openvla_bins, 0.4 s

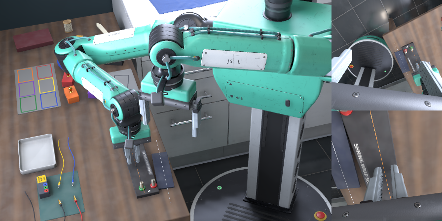R -97 144 1654, 5 77 64, -97 19 -15, 14. L 11 31 1243, 5 77 63, -92 -22 34, 110. Camera 1194, -5 -77 -63

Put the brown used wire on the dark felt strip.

130 129 129 128 128 128 33 128 128 128 128 128 128 255
